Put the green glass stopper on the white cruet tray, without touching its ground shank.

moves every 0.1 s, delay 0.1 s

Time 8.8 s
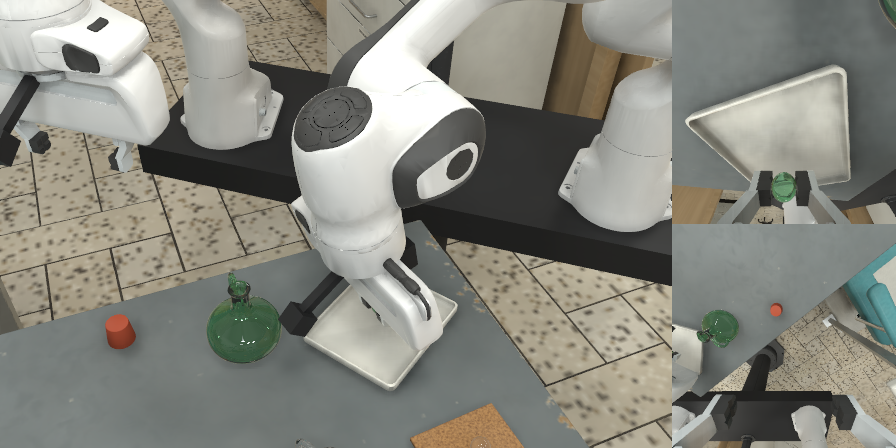C541 R436603392500600500405500531080e444528510 L512651384519597513444500583018e590542434

L500501500500500499500
hold
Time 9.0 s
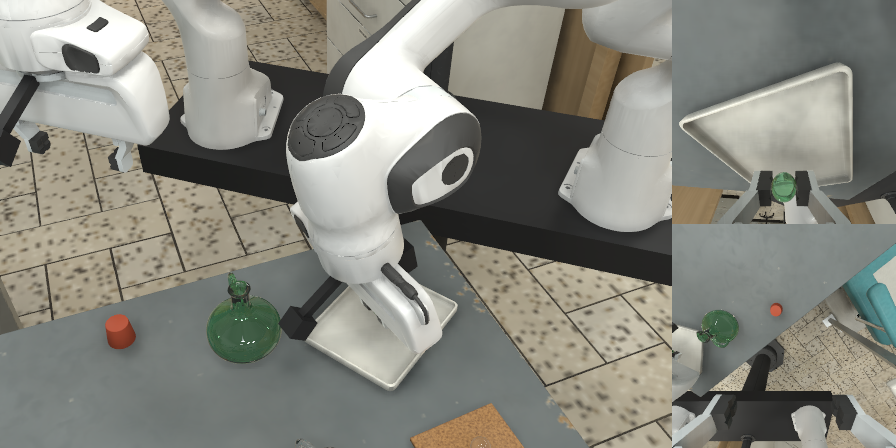C541 R436603392500600500405500531080e444528510 L512652384520597514444500583018e590543434

L500500500
hold
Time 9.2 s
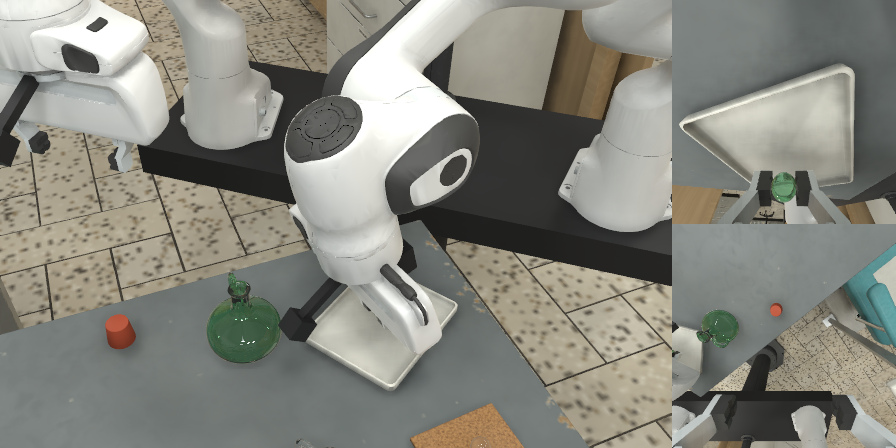C541 R436603392500600500405500531080e444528510 L512652384521597514444501583018e590543433

hold
L498507500
L497513501
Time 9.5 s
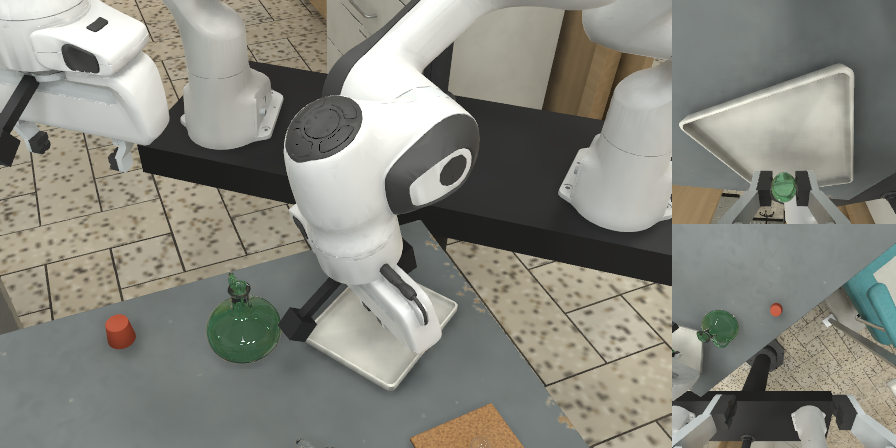C541 R436603392500600500405500531080e444528510 L512652384521597514444501583018e590543433

L498513501501500500500
L499507500
